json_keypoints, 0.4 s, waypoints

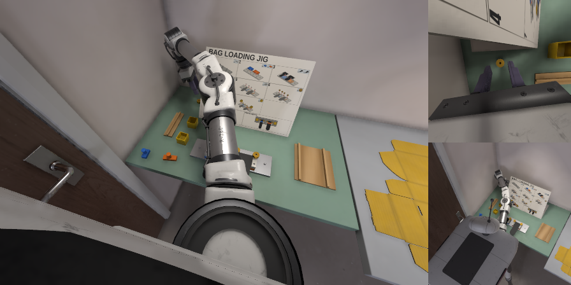R 858 284 906, 4 -30 -95, -99 -15 1, 36. Base. Camera 241 20 1371, 57 16 -81, 27 -96 0
{"arm": {"points": [854.0, 319.7, 1020.4, 885.9, 287.6, 905.8, 830.8, 279.4, 906.3]}, "base": [0.0, 0.0, 0.000]}

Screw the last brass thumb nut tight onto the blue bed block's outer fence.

{"arm": {"points": [856.2, 319.5, 951.7, 887.8, 287.3, 837.1, 832.6, 279.6, 837.6]}, "base": [0.1, 0.1, 0.000]}
